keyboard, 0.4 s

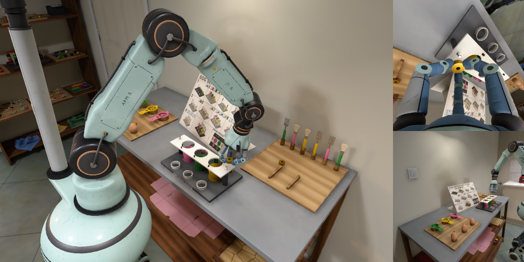R 110 629 749, -20 97 15, -78 -25 57, 23, tips 0 -19 146, 16 9 146, -18 10 146. Base. Camera 1596, -1 55 83, 100 2 0

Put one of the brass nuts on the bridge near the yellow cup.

> a7 f1 s2 q3 x15
